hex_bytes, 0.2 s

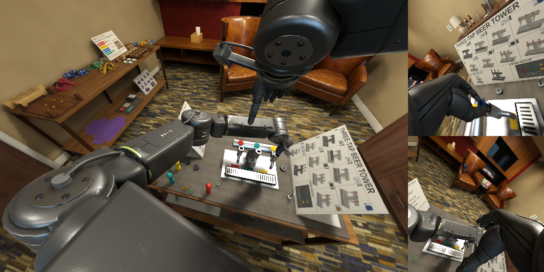R 126 204 257, 0 100 0, 49 0 87, 81, tips 13 -10 103, 18 89 104, 3 90 105, -11 90 102, -24 88 86. L 354 537 354, 0 100 0, -93 0 -38, 5, tips 14 -27 105, 14 -50 105, 6 -38 53, -8 -36 47, -18 -35 43. Base. Camera 773, 0 77 64, 100 0 0

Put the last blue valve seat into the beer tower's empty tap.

8078048018008008000008008008008008008008008008008008008008008008007FC802808800800800FFF800800800800800800800800800800800800800800800800800800
